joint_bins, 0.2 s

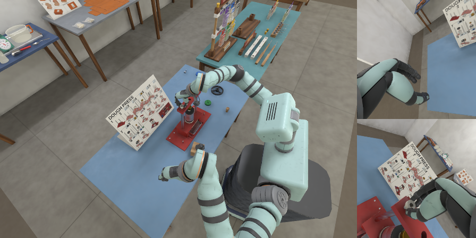R joints 122 49 -62 86 114 -115 99, 616 -60 320, 0 1 -100, 100 4 0, 13, tips 13 24 104, 18 52 105, 4 48 104. L joints 144 93 -81 109 137 -127 110, 498 310 383, 0 0 -100, -93 -37 0, 33, tips 12 -17 104, 17 -62 105, 4 -62 105. Torso joints 105. Base. Camera 388 441 1019, 25 -49 -83, -92 -39 -5

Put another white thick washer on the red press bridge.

127 128 128 129 127 129 128 1 128 128 128 128 128 128 128 128 128 128 128 128 128 128 128 128 105 128 128 128 128 128 128 128 128 128 128 128 128 128
